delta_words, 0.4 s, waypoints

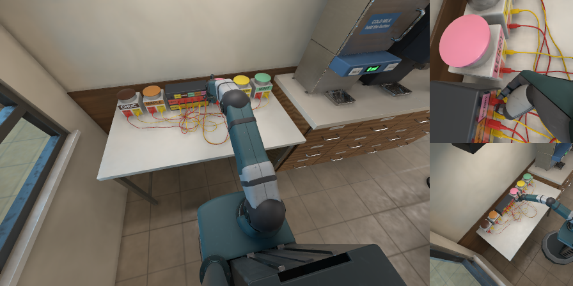R -66 647 840, -65 51 56, 66 75 8, 0, tips 12 37 123, 16 60 125, 7 45 62. Base. Head -12 55. Camera 733, 0 82 58, 100 0 0

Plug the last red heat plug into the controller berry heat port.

R left 2 down 1 near 3 tipaway 0 open 7t501495500i500505500m500500500 B500500500 E501500
